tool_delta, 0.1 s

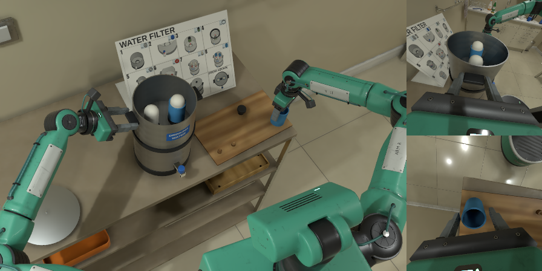R 411 1305 968, 0 100 1, -64 1 -77, 70. L -106 1099 757, 76 47 45, 51 0 -86, 50. Base. Camera 1374, 8 84 54, 100 -10 0

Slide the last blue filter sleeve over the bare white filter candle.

R500500500500500500460 L500500501500500500490 B500500500
